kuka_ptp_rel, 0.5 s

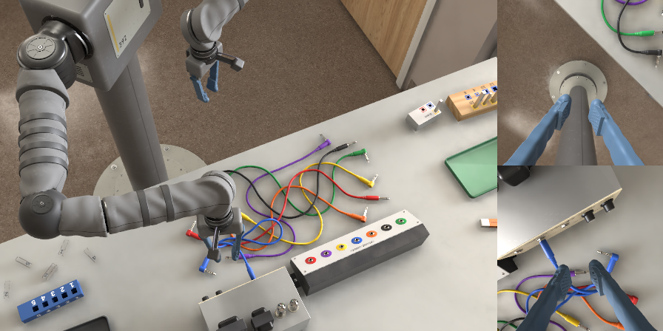R joints 88 62 -97 103 -133 96 -105, 538 -390 128, 14 -13 -98, -88 -48 -6, 26. L joints 104 15 -98 125 -110 94 -109, 316 -17 209, 0 0 -100, -17 -98 0, 26. Camera 767 -806 1411, -19 45 -87, 92 40 1

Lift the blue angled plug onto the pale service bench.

R: PTP_REL {A1 -10.31, A2 1.55, A3 2.51, A4 -2.09, A5 4.94, A6 -7.05, A7 19.33}
